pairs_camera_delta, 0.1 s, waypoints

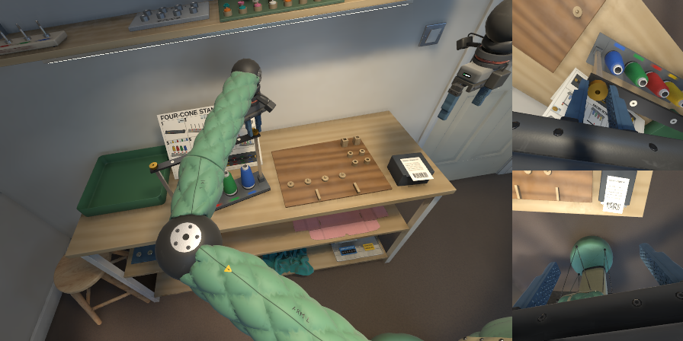R 541 -167 647, 11 66 75, 91 -36 19, 110. L -6 -141 868, 10 65 75, -81 49 -32, 26. Base. Camera 855, -11 -66 -75

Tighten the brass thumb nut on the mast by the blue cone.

R: position x=+1 y=+0 z=+0 | L: position x=+0 y=+0 z=+0 rotation rx=+1.1 ry=+9.6 rz=+10.6 grip=-26 | base forward=+0 left=-1 turn_left=+0.0
